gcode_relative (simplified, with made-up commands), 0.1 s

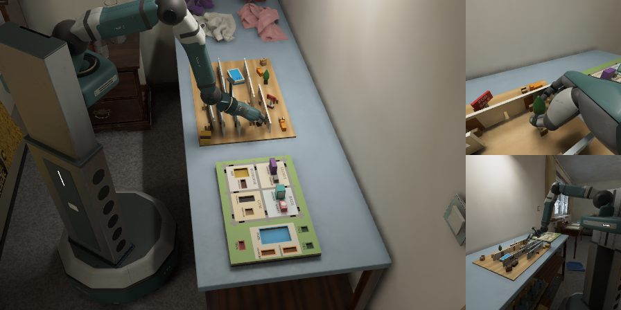R 421 -510 54, 66 -11 -75, -17 -99 0, 23, tips 15 20 124, 15 73 126, 7 43 74. Base. Camera -777 -1069 1214, 60 34 -72, 49 -87 0

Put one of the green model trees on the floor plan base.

G91 G1 X0.0 Y0.0 Z0.0 A0.0 B0.0 C0.0 S21.8
M100 (thumb) 0.3 2.3 0.1
M100 (index) 0.0 -3.0 0.0
